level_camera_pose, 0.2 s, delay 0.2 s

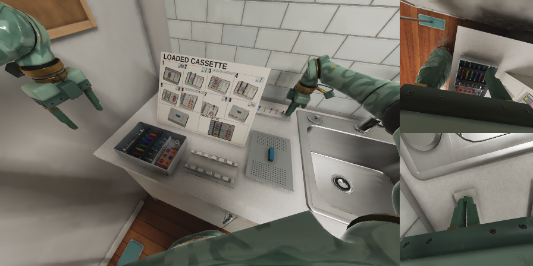R 427 428 486, 1 100 0, -37 0 -93, 5. L -346 276 301, -1 100 -1, 37 1 93, 78. Base. Head -13 50. Camera 466, 0 77 64, 100 0 0
R607607371501600500463500407005 L413569325499600499537501593078 B500500500 E500500

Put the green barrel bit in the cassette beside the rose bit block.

R605598370501600500465500406000 L414569325499600500537501593078 E501500
